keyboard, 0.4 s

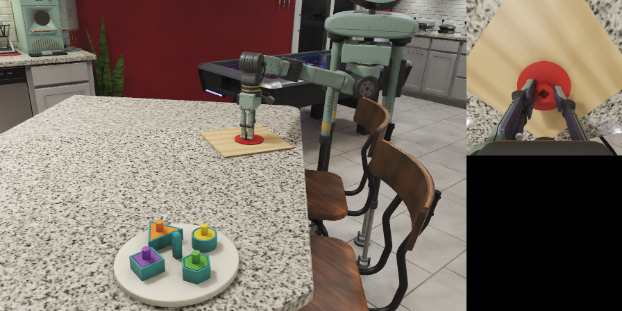R 69 476 1368, 0 100 0, 39 0 92, 35. Base. Camera 514, 1 38 92, 100 -2 0

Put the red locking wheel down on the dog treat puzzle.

> r17 x9
